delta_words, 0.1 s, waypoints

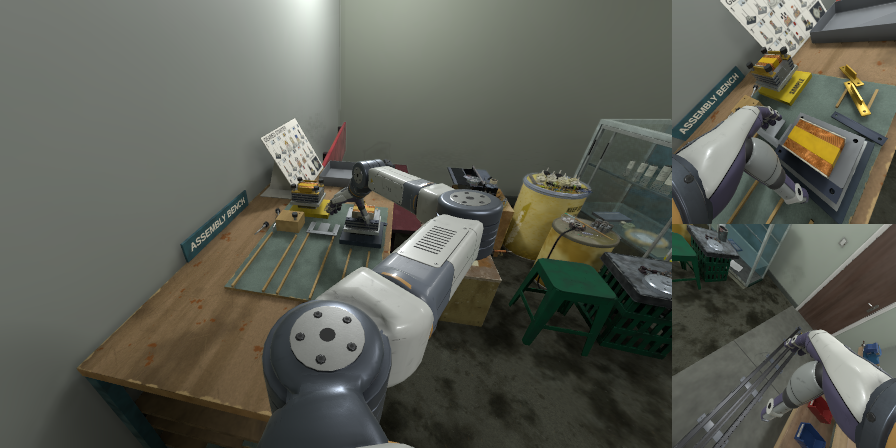R 570 280 -19, 0 100 0, 99 0 12, 96, tips 15 -12 123, 21 106 124, 4 106 125, -13 107 122, -28 104 102. L 52 456 797, 15 98 13, 71 -1 -70, 96, tips 15 18 120, 21 -112 121, 4 -112 122, -12 -113 118, -28 -110 98. Base. Head 83 31. Camera 556, 0 52 85, 100 0 0

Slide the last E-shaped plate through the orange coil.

R right 0 L left 46 down 18 away 14 tipnear 3 cw 31 tipright 2t500500500i500500500m500500500r500500500l500500500 B500500500 E497500
